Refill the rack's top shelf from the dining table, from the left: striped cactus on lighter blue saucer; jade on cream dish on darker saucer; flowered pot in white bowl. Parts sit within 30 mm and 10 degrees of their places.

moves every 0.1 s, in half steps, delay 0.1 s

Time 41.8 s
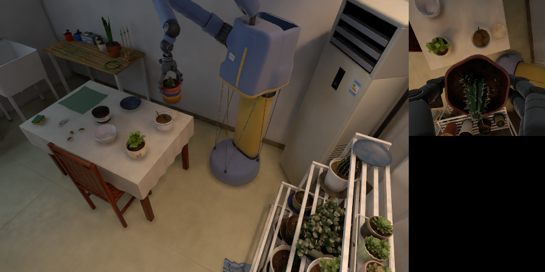C546 R450718574499600500572500569121t500427677i515570678m485571678e427603679

R541448435498496499500e525476445
R531458451500496500500e522482457
R525464465e516486470
R515476481498498499500e507494485
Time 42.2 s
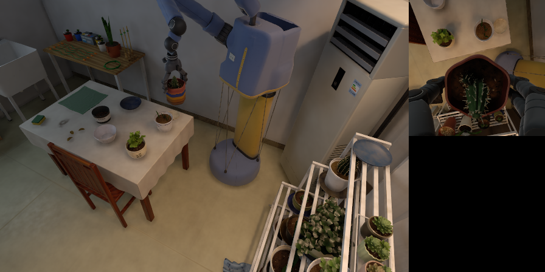C546 R458710561500600501571500571121t500427677i515570678m485571678e433596667

Re500500496
R504492500
hold
hold
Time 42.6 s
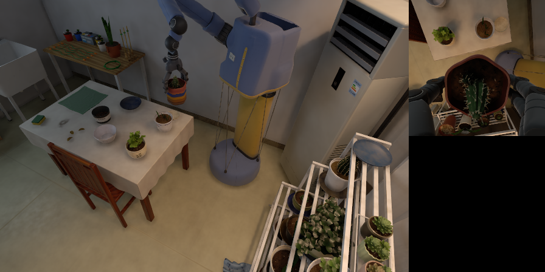C546 R459708559500600500570500571121t500427677i515570678m485571678e434595665

hold
hold
R504492500
hold
hold
